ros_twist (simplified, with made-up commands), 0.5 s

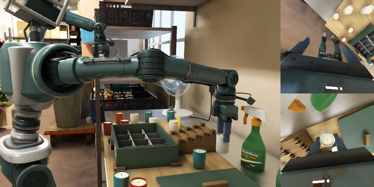R 506 -555 118, 0 0 -100, -57 -82 0, 45. L 395 137 332, 0 0 -100, 0 -100 0, 110. Base. Camera -236 -1016 407, 61 78 -16, 79 -62 1

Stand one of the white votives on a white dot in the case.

right_twist: {linear: {x: -0.164, y: 0.130, z: 0.073}, angular: {x: 0.00, y: 0.00, z: -0.63}}
right_gripper: {position: 0.037}
left_twist: {linear: {x: 0.000, y: 0.000, z: 0.000}, angular: {x: 0.00, y: 0.00, z: 0.00}}
left_gripper: {position: 0.110}
cmd_vel: {linear: {x: 0.000, y: 0.000}, angular: {z: 0.000}}
